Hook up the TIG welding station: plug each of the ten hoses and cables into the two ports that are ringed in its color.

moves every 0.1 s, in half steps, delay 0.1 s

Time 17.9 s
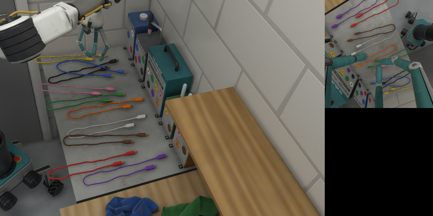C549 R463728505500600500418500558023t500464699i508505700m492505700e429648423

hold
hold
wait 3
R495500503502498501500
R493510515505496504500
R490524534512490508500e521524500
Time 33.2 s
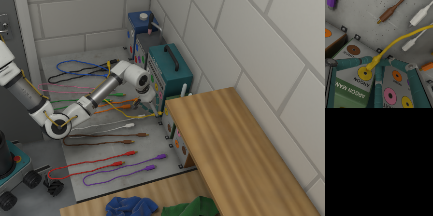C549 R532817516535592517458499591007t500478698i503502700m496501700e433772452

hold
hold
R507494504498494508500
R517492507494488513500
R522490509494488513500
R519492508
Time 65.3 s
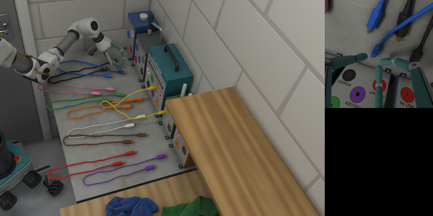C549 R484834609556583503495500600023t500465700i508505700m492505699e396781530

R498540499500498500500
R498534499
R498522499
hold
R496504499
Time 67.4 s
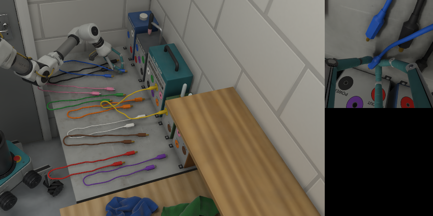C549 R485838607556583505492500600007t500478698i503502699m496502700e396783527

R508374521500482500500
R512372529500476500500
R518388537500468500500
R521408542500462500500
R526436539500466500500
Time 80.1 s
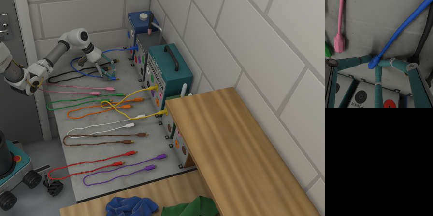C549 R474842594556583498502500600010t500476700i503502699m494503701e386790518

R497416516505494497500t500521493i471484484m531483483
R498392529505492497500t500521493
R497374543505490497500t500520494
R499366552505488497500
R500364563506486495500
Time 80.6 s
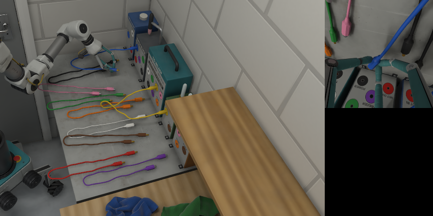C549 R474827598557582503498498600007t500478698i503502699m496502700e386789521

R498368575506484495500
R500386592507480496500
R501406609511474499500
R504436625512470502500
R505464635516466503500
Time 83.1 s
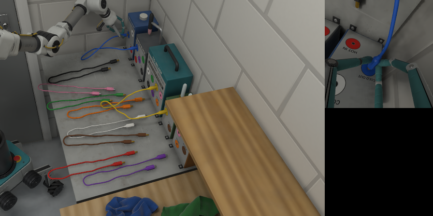C549 R481815654542584534462482591007t500478698i503502699m496502700e405760551

R502496501t500524492i468481481m534481480
Rt500527490i464479478m537479477
Rt500530489i461477475m541477474
hold
Rt500535486i455474469m546474468
R506496502t500543481i447470459m553469458
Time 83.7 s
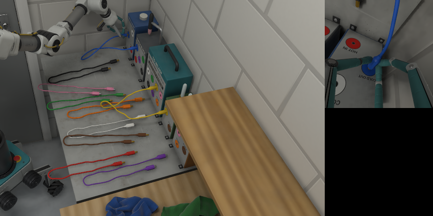C549 R482815654541584534462482591006t500479698i503502699m497502700e405759551

R511494503t500544479i446469457m555469456
R517494505
R520494508
R519494508
R519492508t500542481
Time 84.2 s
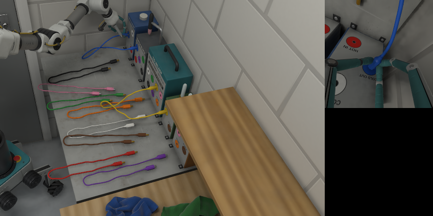C549 R483815654541585534462482591006t500481696i503503699m497503700e406757552

R519492506
hold
R517492505501498496500
hold
hold
R510492501
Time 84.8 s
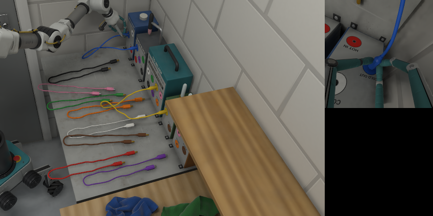C549 R484815654541585533462483591006t500481696i504503699m498503699e407755553

R507494496m554467456
R509494497i445468456
R515494498
R520494502
R524492503t500541481
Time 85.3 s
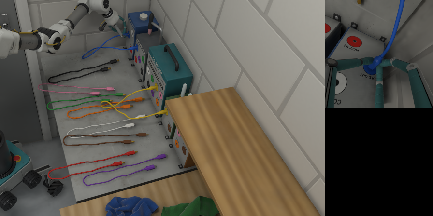C549 R484815654541585534461483591006t500481696i504503699m498503699e407757552

R524492505
R518492503
hold
hold
hold
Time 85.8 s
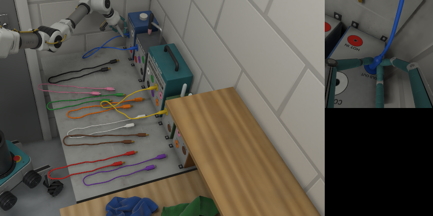C549 R485815654541585534462483591006t500481696i505503699m499504699e408755553

R508492500
R501494496
R495496494
R493496494
R493496494
hold
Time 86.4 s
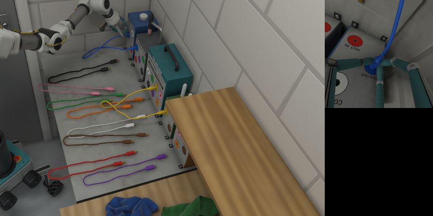C549 R485815654542584534461482590006t500481696i505503699m499504700e407757552

hold
hold
Rt500511496i470482483m528481482
Rt500482500i503501500m494500500
hold
Rt500482500
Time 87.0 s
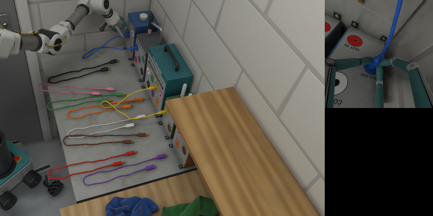C549 R485815654542584535461482590009t500477696i505502699m497503700e407758551

R497496495t500495501m497500500
Rt500504501i502499500m497498499
Rt500508501i502498500m497497499
Ri502497500m497495499
Ri501496500m499495499
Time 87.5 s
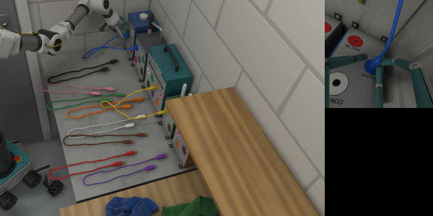C549 R485815654542584534461482590023t500467697i508505700m491505699e407758551

Ri500495500m502495500
Ri499496500m504496501
hold
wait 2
R494478492
R489454488
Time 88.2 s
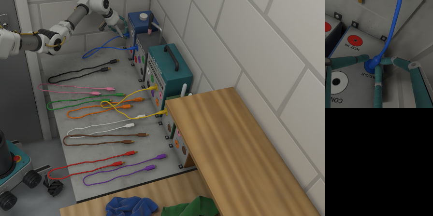C549 R484815654542584535461482590020t500469697i509504701m492503701e406758551

R482420476498498499500
R474400461495496496500i497500498m499503499
R458406437493494494500t500499501i499503499
R454430430493496494500t500497502i500503500
R462460445t500497502
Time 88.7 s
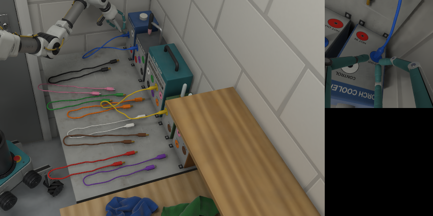C549 R481801649542584534459484590018t500469697i507503699m493503699e405762548

R478480468t500497501
hold
R497496497498500499500
hold
R496496499
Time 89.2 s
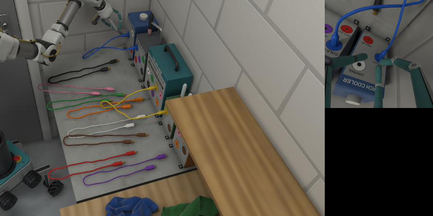C549 R477797642543584533458487590022t500465699i507504700m492504699e402767545

R488496486
R478494468499498498500
R462494440497496497500
R448494417495494494500
R438502400493494494500
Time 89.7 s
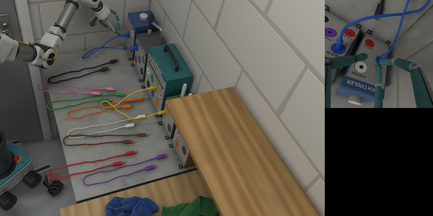C549 R474796636544584532457488589022t500465699i507504700m492504699e400771542

R434516392492494493500
R441546403490494493500
R452578423490494493500
R467602448490494493500
R480614471492494493500
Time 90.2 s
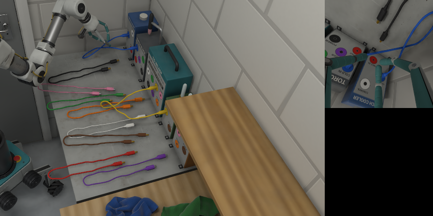C549 R463804618547583530452495588022t500465699i507504700m492504699e391784527

R488602486493494494500
R493584494
R497556497
hold
hold
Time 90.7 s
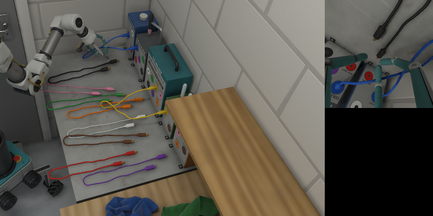C549 R462822615548583528450500587022t500465699i507504700m492504699e388790518

hold
hold
hold
R496518501
R496538501498500499500
R496556501
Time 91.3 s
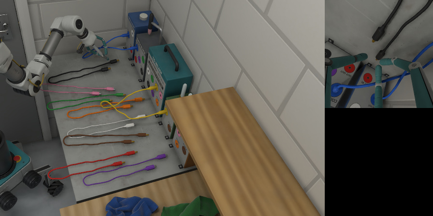C549 R462824615548583528450500586022t500465699i507504700m492504699e388790517

R498562501
R502556507
R508544515500500500500
R513526525
R519510533
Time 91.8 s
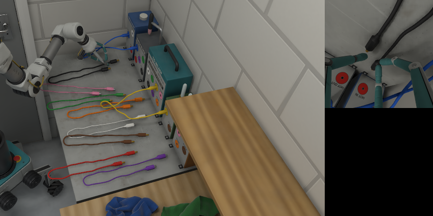C549 R462835617548583528450501586022t500465699i507504700m492504699e388790516

R521502535
R522498538
R522498538
R520498537
R516504530
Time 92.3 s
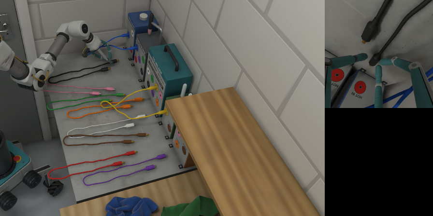C549 R467836624548583527450501586022t500465699i507504700m492504699e392787522

R511510520
R505520510
R501526504
R498524499
hold
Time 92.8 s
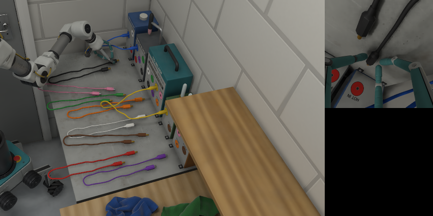C549 R469840627548583528450500586022t500465699i507504700m492504699e394784526

hold
hold
hold
R499498498t500502500i498498500m503499500
R501496496t500504500i496497500m504498500
R502496494500502500500i496497500m504498500
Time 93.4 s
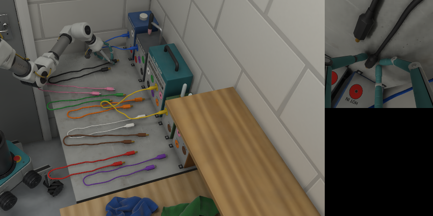C549 R469842627548583528450500586020t500466699i506504700m494503699e394784526

R502496494t500504500i495498500m505498500
Rt500504501i494498500m505498500
R499496496t500504500i494497499m506497499
R493488489t500501500i495498498m505498498
R483482480t500516496i477488489m522488489
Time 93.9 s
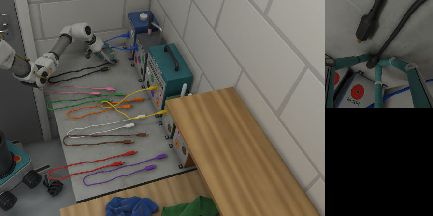C549 R470841626548583527450500587013t500471700i505502701m495502701e394785525

R472480469t500530490i462479477m538479477
R461484457t500540484i451473465m548474466
R454490451t500538485
R453492448t500536486i453473466e459528454
R454488451
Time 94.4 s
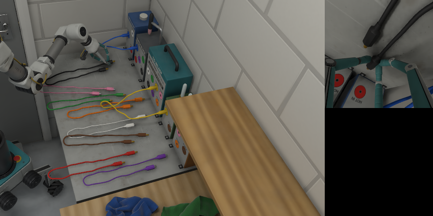C549 R464839619548583527450500587008t500475698i503502700m497502700e391789519

R459478454
R467468465500500500500
R478462477
R487470488
R493480494
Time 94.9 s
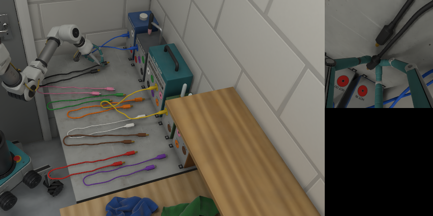C549 R457834612548583528450500587008t500475697i503502700m497502700e384793512

hold
hold
hold
hold
R503476497
R509452492499502502500
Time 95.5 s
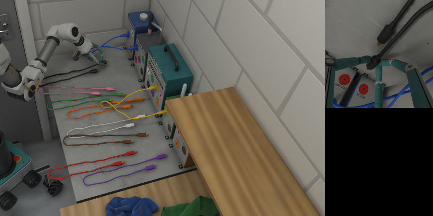C549 R457833611548583527450500587008t500475697i503502700m497502700e384793512

R522422482499504502500
R536406471499504504500
R557408457499506504500
R576420443497506503500
R592448431497506503500
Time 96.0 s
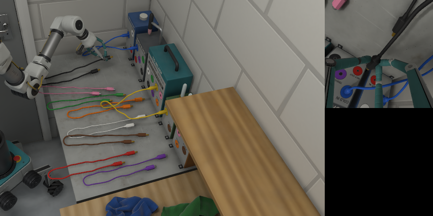C549 R464818606547584526453499588008t500476697i503502700m497502700e387791514

R603470422
R608486420499504502500
R610492418499504502500
R610498418499506504500
R608506420e557490471
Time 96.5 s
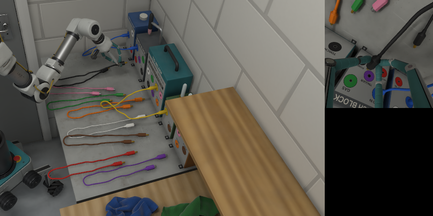C549 R487814590546586523456499590008t500476697i503502700m497502700e402790509

R598530425498504501500
R585558434
R569574444
R557574450500502500500
R547554454
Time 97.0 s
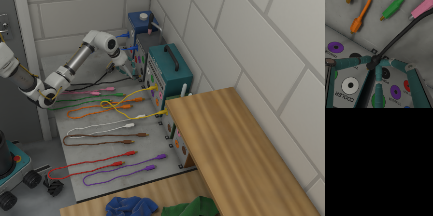C549 R503823578545586522457500590008t500476697i503502700m497502700e408789503

R538530457
R524512470
hold
hold
hold
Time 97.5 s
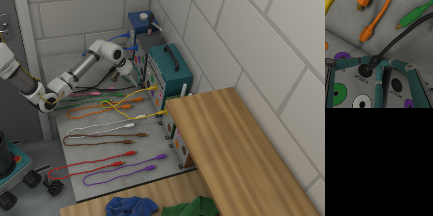C549 R510829571545586522458499591008t500476697i503502700m497502700e410789497

hold
R506496502500498500500
R515498505
R519496506
R517498507500498500500
R513496506
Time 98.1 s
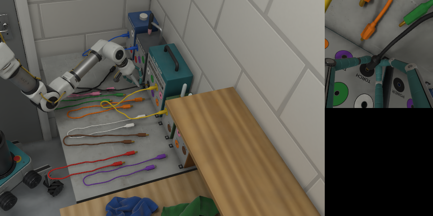C549 R512829572545587522457499590008t500476697i503502700m497502700e412788498

R511496505
R507496504
R504496501
hold
hold
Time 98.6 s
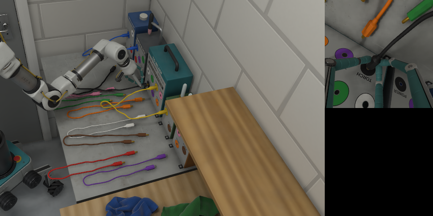C549 R514829573545587522457499590008t500476697i503502701m497502700e413788499

R507496504t500544481i444467454m556467455
R513494506501500498500t500546479i442466450m558466451
R519494508501500496500i441466450
R524492511
R522494511
R524490511i441464449
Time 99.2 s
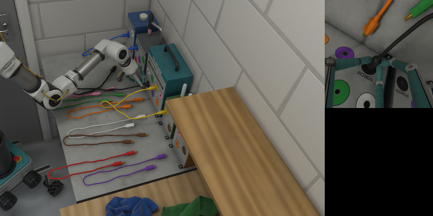C549 R515829573545586522457500590008t500478696i503504701m498504700e415787500

R522492511
hold
hold
R510492509
hold
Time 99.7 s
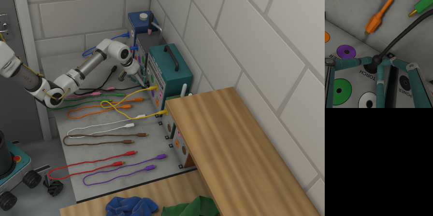C549 R517829574545586521458500591009t500478696i506503701m500504699e416786501

hold
R503494505
R497494503
R491496502
R487496500
hold
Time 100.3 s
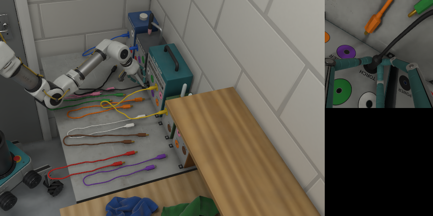C549 R517829574546586522458500591009t500478696i506503701m500504699e416786501

R489496501501498498500
hold
hold
hold
Rt500485500i493496495m501496497
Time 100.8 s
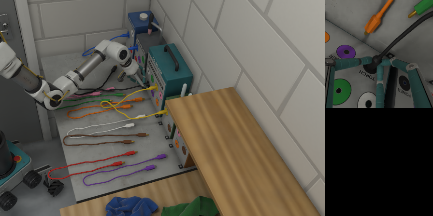C549 R517829573547586522457500590008t500478696i505503701m499504699e415787500

Rt500480500i502501499m493500500
Rt500479500
Rt500488501
Rt500501502
Rt500506503i501500500
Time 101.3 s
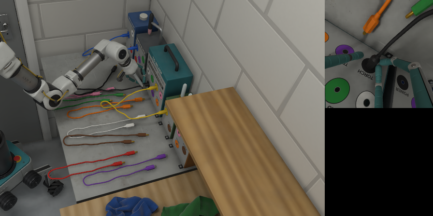C549 R516829574547586523457500590028t500455696i507504700m493504699e414787500

Rt500506503
hold
hold
hold
R491478502
R484462506500498500500
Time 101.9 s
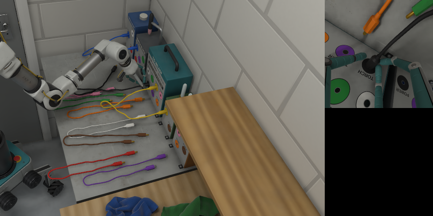C549 R516829574546586523457500590024t500462700i507504700m492504699e415787499

R465462521502488499500e491502503
R446476534502476499500e484508497
R429494550502466499500
R418504557501460498500
R412510563501456498500
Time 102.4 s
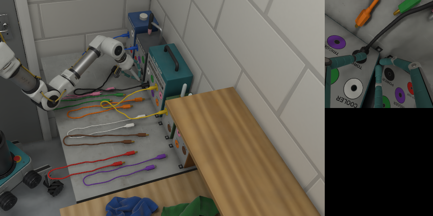C549 R508825580544585529446499584024t500462700i508504700m492504699e412788499

R409512567502454499500
R409514567503454497500
R410512569503454497500e486508490
R410514569502454499500e489506495
R410512569502454499500e492504498
